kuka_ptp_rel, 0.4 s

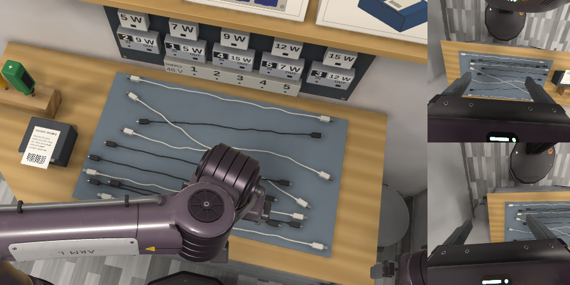R joints 31 145 -8 127 -82 55 107, 268 -399 416, 1 0 -100, -6 100 0, 110. L joints 166 6 -108 101 -58 72 -164, 302 -57 478, 0 0 -100, 0 100 0, 110. Torso joints 750. Base. Camera 149 -68 1202, 35 7 -93, 21 -98 0

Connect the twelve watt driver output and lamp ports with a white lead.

R: PTP_REL {A1 1.69, A2 -6.52, A3 -2.64, A4 0.33, A5 2.26, A6 -8.77, A7 -12.84}
L: PTP_REL {A1 -0.08, A2 0.13, A3 0.06, A4 0.17, A5 0.01, A6 -0.14, A7 0.08}
